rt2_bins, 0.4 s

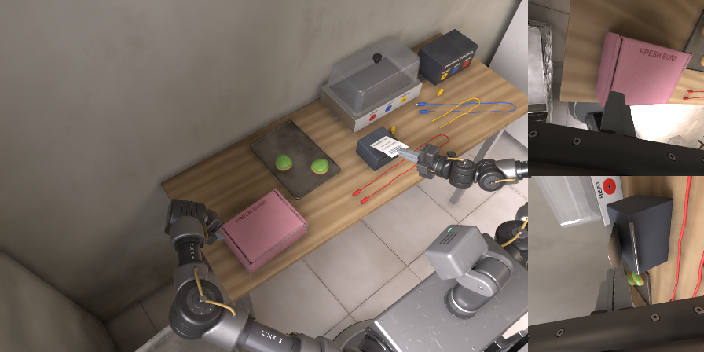R 523 -371 123, 93 24 -29, -30 1 -95, 0. L 600 313 180, -2 -41 -91, 5 -91 40, 0. Base. Camera 28 462 1362, 47 -27 -84, -56 -82 -6

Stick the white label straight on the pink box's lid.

0 130 128 178 129 166 129 254 128 128 128 128 128 128 255 128 128 128
